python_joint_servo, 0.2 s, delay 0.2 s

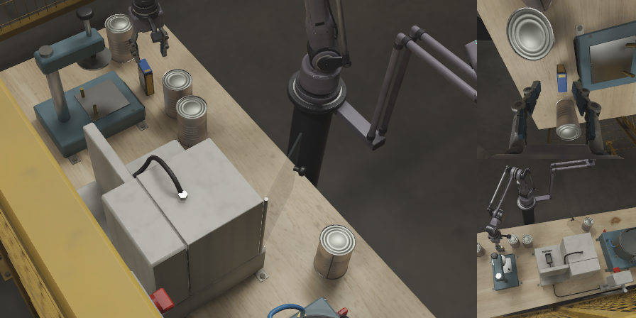R joints 32 14 101 0 90 -107, 390 -242 149, 0 0 -100, 97 -25 0, 60. Camera 962 901 1376, -37 -48 -80, -82 58 3
arm.servo_j([0.559, 0.247, 1.767, 0.005, 1.571, -1.875])
arm.gripper.move(0.060)

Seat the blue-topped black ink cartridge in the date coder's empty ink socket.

arm.servo_j([0.589, 0.317, 1.797, -0.001, 1.569, -1.997])
